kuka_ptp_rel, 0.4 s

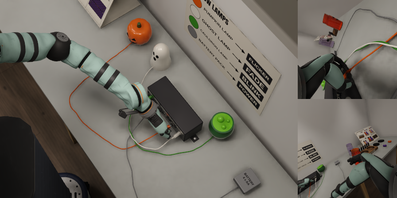R joints -20 35 15 130 85 -54 62, 361 -287 265, 32 85 -43, 93 -38 -5, 81, tips 13 -10 103, 18 89 104, 3 90 105. L joints 44 31 -59 63 61 -31 -20, 569 140 35, 34 16 -93, -50 87 -4, 2, tips 15 -29 90, 15 -49 92, 6 -38 53. Torso joints 370. Base. Camera 465 -462 1641, 3 41 -91, 100 -10 -1

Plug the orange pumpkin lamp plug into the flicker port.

R: PTP_REL {A1 0.20, A2 0.00, A3 -0.14, A4 -0.14, A5 -0.15, A6 -0.05, A7 0.11}
L: PTP_REL {A1 1.46, A2 -0.74, A3 -1.05, A4 -3.81, A5 4.75, A6 1.73, A7 -4.97}
L: GRIP(0.0)
L: SET_thumb({thumb_x 0.9, thumb_y 3.6, thumb_z 1.9})
L: SET_index({index_x -0.8, index_y -3.7, index_z 2.0})
